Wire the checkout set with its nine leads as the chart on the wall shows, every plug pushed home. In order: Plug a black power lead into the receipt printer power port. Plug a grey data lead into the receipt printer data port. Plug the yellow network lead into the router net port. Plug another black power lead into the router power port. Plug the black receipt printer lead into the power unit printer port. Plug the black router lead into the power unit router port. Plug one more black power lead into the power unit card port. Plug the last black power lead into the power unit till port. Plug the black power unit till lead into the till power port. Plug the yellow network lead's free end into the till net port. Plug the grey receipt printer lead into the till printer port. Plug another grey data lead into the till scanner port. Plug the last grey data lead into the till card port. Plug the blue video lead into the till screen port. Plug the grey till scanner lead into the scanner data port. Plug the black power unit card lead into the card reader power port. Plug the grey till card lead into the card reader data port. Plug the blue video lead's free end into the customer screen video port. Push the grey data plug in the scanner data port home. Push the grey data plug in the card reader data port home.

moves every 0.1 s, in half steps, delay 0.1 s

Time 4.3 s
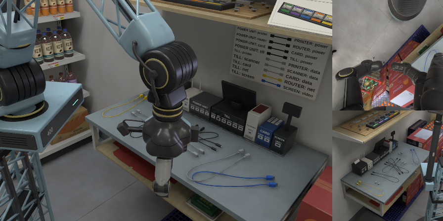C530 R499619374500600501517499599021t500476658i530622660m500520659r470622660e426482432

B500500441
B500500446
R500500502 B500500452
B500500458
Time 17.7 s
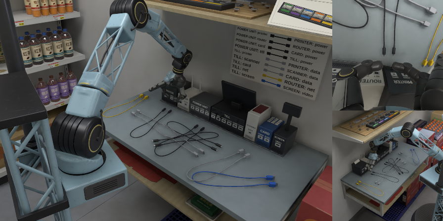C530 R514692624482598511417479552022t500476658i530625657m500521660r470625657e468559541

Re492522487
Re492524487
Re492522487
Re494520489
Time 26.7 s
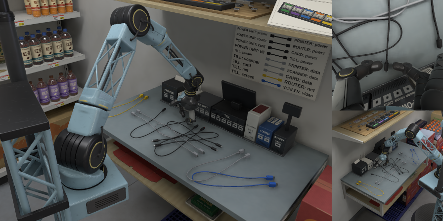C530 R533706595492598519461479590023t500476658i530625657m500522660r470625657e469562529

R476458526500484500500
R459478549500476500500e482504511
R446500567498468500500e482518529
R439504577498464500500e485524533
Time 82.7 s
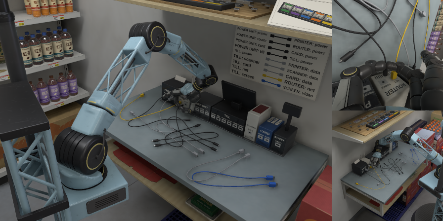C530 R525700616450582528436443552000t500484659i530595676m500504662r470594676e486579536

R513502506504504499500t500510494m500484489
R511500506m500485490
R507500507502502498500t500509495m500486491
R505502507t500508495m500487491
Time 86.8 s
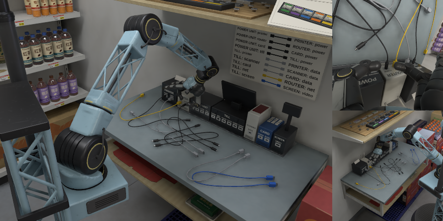C530 R532691612462588529430453554030t500472658i530624657m500525660r470624657e481570531

R487528431482514477500
R489522429482514477500
R492522435483512480500
R493528444486510486500
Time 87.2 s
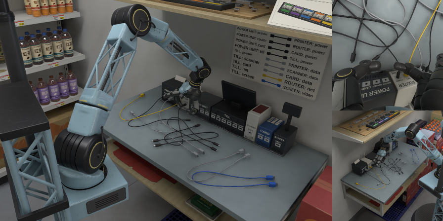C530 R530696596481596520431472566030t500472658i530624657m500525660r470624657e467561528

R495530468e477500510
R498528486495502497500
R498518498
hold
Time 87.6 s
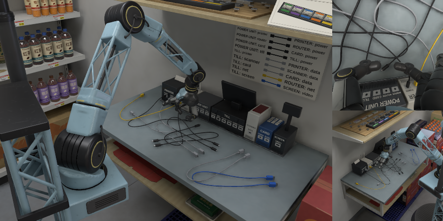C530 R530702590486598516432479570030t500472658i530624657m500525660r470624657e465562530

hold
R502504510502500498500
R504512524
R503522534504500497500
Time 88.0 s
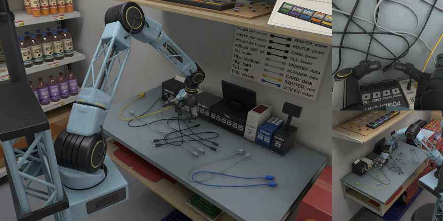C530 R530703591486598516432479570030t500472658i530624657m500525660r470624657e465562530

R504528540505500495500
R503534532507500493500
R504534524510502488500
R504526510510502488500
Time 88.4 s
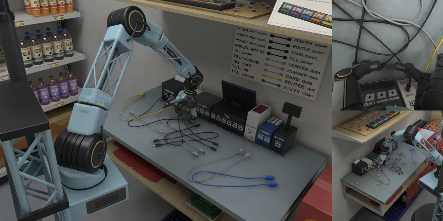C530 R531708599490598519431479570030t500472658i530624657m500525660r470624657e466566534

R500516502509500492500
R502508498505500495500
hold
R498504500
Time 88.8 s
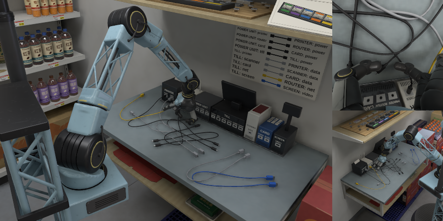C530 R532712600496597524431480569029t500473657i530624657m500526660r470624657e467566534

hold
Rt500501501m500498500
Rt500504501m500495500
Rm500495500
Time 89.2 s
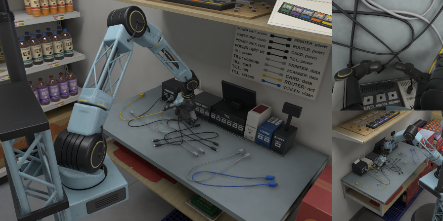C530 R532712600497597524431480569028t500474657i530624657m500525660r470624657e466566534

Rt500504501m500495500
Rm500495500
Rt500503500m500495500
Rt500503500m500495500
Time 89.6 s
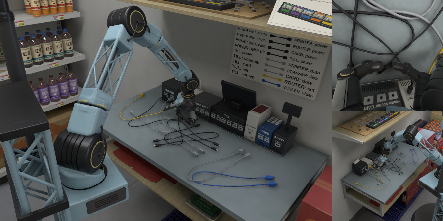C530 R532712600497597524430480569018t500478658i530624657m500519660r470625657e466566534

Rt500503500m500495500
Rt500503501m500495500
Rt500504501m500495500
Rt500504500m500494499
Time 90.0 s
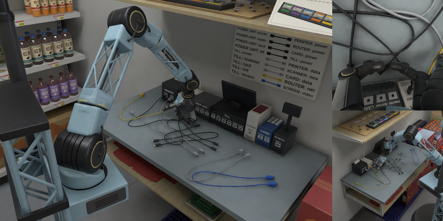C530 R532712600496597524431480569009t500481658i530624657m500514661r470625657e467566534

Rt500504500m500494499
Rt500504500m500494499
Rt500499500m500495500
Rm500495500
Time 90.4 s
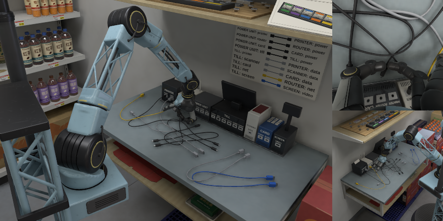C530 R532712600496597524431480569001t500485658i530624657m500509660r470625657e467566533

R498498500t500502499m500496498
R500494500t500509496i500495504m500488492r500495505
R500484500t500514493i500493506m500481486r500493506e491494497
R502474498t500513493i500492506m500483488r500493506e487490494
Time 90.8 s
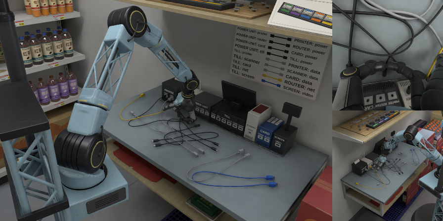C530 R531712600496597524431480569000t500484658i530623658m500506661r470624657e467566533

R500468500t500511494i500492506m500485490r500492506e487486492
R500468500t500508495i500492506m500489493r500492506e488486490
R500472500i500492505r500492506e491488491
R498476500i500492505r500492505e492490491
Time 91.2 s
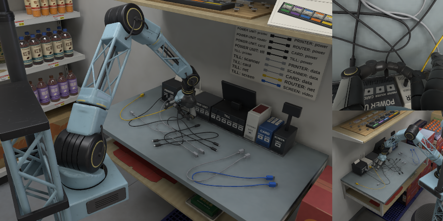C530 R532706600496597525431480569000t500485659i530614665m500507661r470614665e464563532

R500486500i500492505r500492505e495494495
Ri500492505r500492505e498500498
R500500500i500492504r500492504
Ri500491504
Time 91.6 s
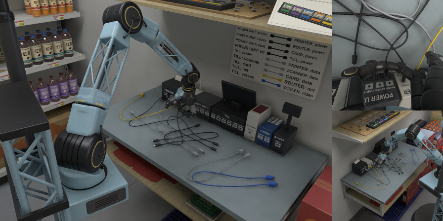C530 R531703600496597524431480569000t500485659i530603672m500507661r470604672e463562530

hold
Ri500496502r500495502
R500494500500500502500t500510494m500486491
R500480500
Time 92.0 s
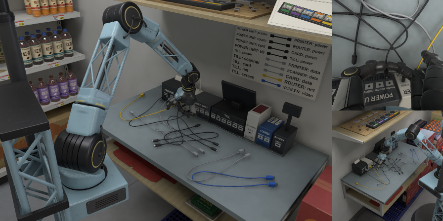C530 R531703600496597524431480569000t500485659i530596675m500507661r470598675e463562530

R500474500504498510500
R498482502508494523500
R498486502509494533500t500511494m500484490
R496482501510494537500t500513492m500481487
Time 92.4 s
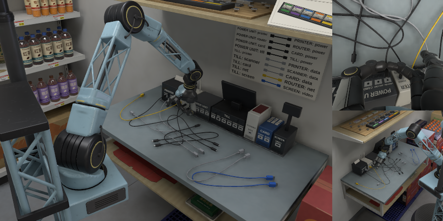C530 R531698601488596527431472567000t500485659i530595676m500507661r470595676e467561528

R497488507510494535500t500515491m500479485e561524498
R511510518508496527500t500517489m500476483
R516526524507498517500t500517489m500476482
R515524518504500510500t500518488m500474480
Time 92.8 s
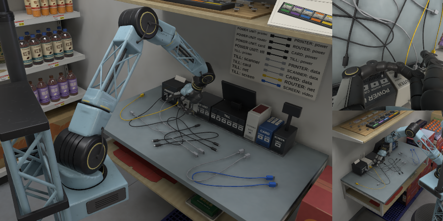C530 R531697603466588532437453562000t500488657i530595676m500504659r470595676e479566528

R511512508
R505506505m500475481
hold
hold
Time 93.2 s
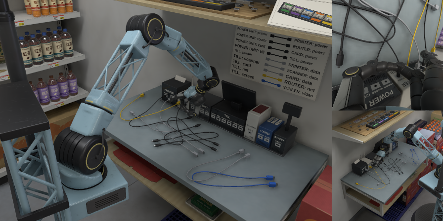C530 R533700605462586533439450562000t500488657i530595676m500504659r470595676e484571530

Rt500515490i500496502m500477483r500496502
R498500498499498496500t500512491i500499501m500482485r500499500
R495500497496498490500t500501496i500513494m500497494r500513493
R494498491495496485500t500488500i500522488m500515500r500522488
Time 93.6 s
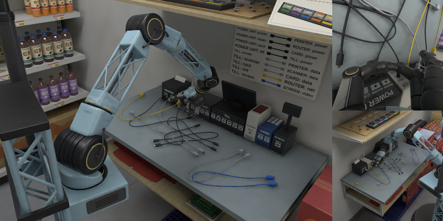C530 R533700605464588532437452561000t500488657i530596676m500505658r470596676e482570530

R494500487493494479500t500483502i500526483m500522502r500524486
R495500483492494475500i500519486r500519486
R495500483492494473500t500491501i500512490m500511502r500512490
R498502476492494473500t500497500m500503501
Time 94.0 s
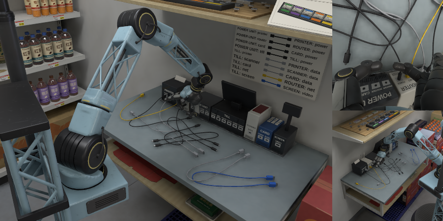C530 R532701602476593527429464561028t500474658i530621660m500525660r470620661e476566529

R502504473492494475500m500500501e450484504
R504506473493494481500t500501500m500499500
R504506477
R505502483
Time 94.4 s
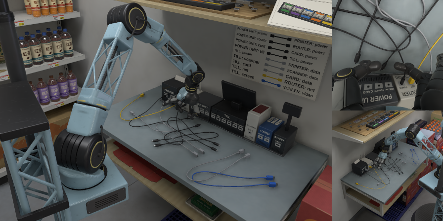C530 R532702597490597522422479559030t500472658i530624657m500526660r470624657e467562529

Rm500499500
R500500500t500501500
Rm500498500
hold
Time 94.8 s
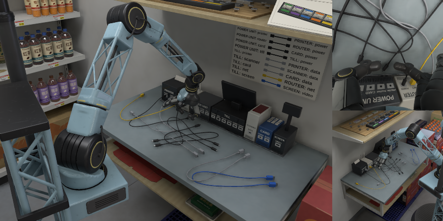C530 R533702595490597521422479559028t500473658i530624657m500525660r470625657e467562529

R501502504
R500510512
R500518524
R499526533500502500500
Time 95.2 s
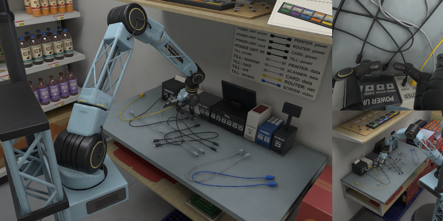C530 R533704597490597521422479559027t500474658i530624657m500523660r470625657e467563530

R501532532
R502536526500504500500
R505532517
R508524511
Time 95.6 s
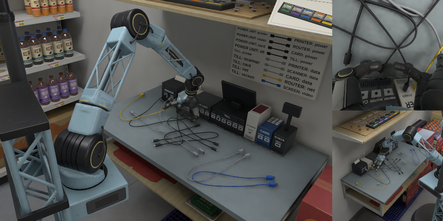C530 R533711603490597521423479561026t500474658i530624657m500523660r470625657e469569535

R509514505500502498500
Rt500500501
hold
Rt500499502
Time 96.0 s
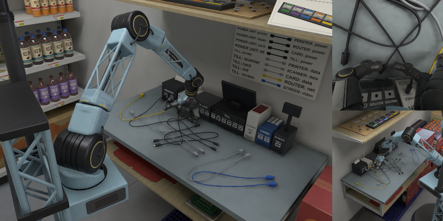C530 R535712604492598520424481562025t500475657i530625657m500523660r470625657e469571537

Rt500498502
Rt500500502m500498500
Rt500504501m500495500
Rm500495500
Rm500495500
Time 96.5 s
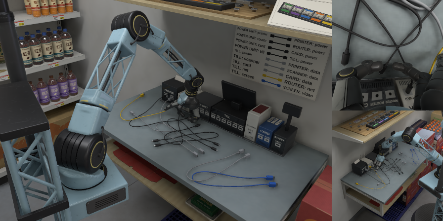C530 R535712604492598520424481562020t500478657i530625657m500521660r470625657e469571537

Rt500503501m500495500
Rt500503501m500495500
Rt500503501m500495500
Rt500503501m500495500
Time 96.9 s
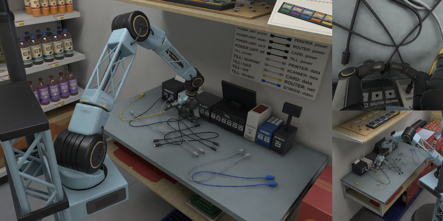C530 R535712604492598520424481562011t500481657i530625657m500515660r470625657e469571537

Rt500503501m500495500
Rt500503501m500495500
Rt500504501m500494500
Rt500502499i500499501m500495497r500499501
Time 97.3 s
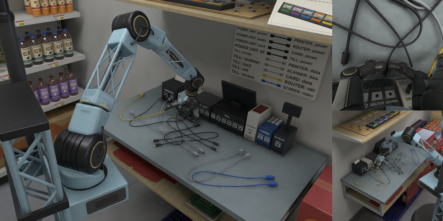C530 R535712604492598520424481562001t500485658i530625657m500509661r470625657e470571537

Rt500502499i500497503m500495497r500496504
R498502500t500503498i500496504m500494496r500495504
R498496500t500504499i500495505m500494497r500493506e496498501
R500484500t500504498i500493506m500493496r500493506e494494499
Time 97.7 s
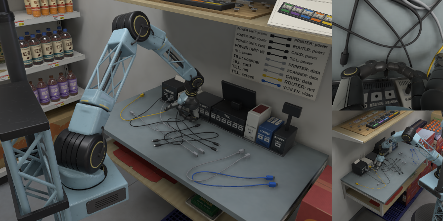C530 R535712604491597521424480562000t500486657i530621660m500507659r470621660e469571537

R502474498m500493496r500493505e493490493
R504468497t500505498i500498502m500492496r500493505e492486489
R502470498t500505497i500497502m500491495r500494504e492486491
R500472500t500506497i500495504m500490494r500492505e492488491
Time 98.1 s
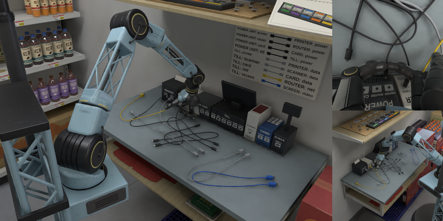C530 R535707604491597521424480562000t500486657i530617664m500507660r470614665e468569536

R498476500i500493505m500489494r500492505e493490493
R498484500i500492505r500492505e495494497
Ri500495503r500492505e498498500
Rt500507497i500495503r500492504
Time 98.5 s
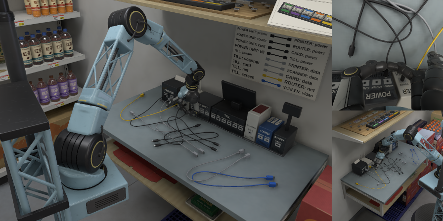C530 R535703604491597521424480562000t500486658i530608670m500507660r470605671e467567534

Ri500493504r500492504
R500498500t500508496m500488493
R500486500500500502500t500509495m500486491r500496502
R498476500501500506500i500496502
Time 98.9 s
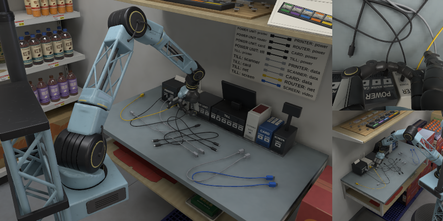C530 R535703604491597521424480562000t500486658i530602673m500507660r470597675e467567534

R494478499503498518500
R490488500505496530500i500497501
R487488494506496538500t500510494i500498501m500484490
R485484492506496539500t500511493i500498501m500482488
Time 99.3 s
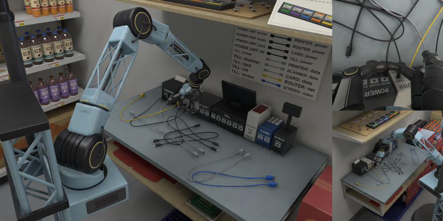C530 R533699604477595523427467560000t500486658i530598675m500507660r470595676e472567532

R494498501505498534500t500513492i500497501m500480486e555534503
R510518515504498524500i500499500m500479486r500501499
R513526520502498514500i500501499r500502499
R512520514501500508500t500514491m500478484r500503499
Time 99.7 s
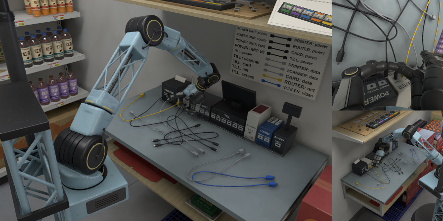C530 R532700606457587525434451557000t500487658i530596676m500507661r470595676e485575533

R509510505m500479485r500502499
Rt500511494i500497501m500483489r500497501
R500498500t500509495m500485491
hold
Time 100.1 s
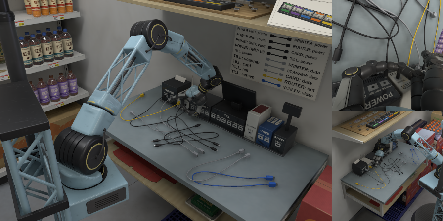C530 R534701607456586525435450557000t500487658i530596675m500507661r470596676e487577534

hold
hold
R505500503t500508495m500487492
R511500506t500507496m500489493
R516500510t500506497m500491495
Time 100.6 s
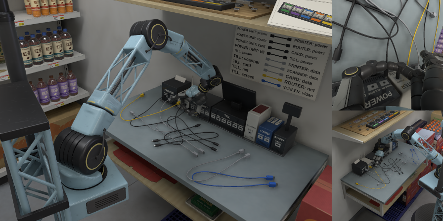C530 R534701607456586525435450557000t500487658i530594676m500507661r470594676e487577534

R516500512t500505497
R510502511m500492495
R503506508m500493496
R501504504t500504497i500501500r500501500
